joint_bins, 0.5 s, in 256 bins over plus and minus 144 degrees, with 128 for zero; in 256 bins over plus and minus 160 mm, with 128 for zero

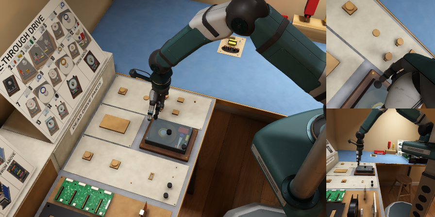R joints -42 54 91 36 81, 439 386 86, -47 38 -80, 62 -51 -60, 46, tips 15 3 124, 15 86 126, 6 44 74. Torso joints 740. Base. Camera -340 606 1145, 59 -19 -79, -31 -95 0

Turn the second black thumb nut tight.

128 131 122 131 75 128 128 128 128 128 131 127 128 128 128 128 128 128 128
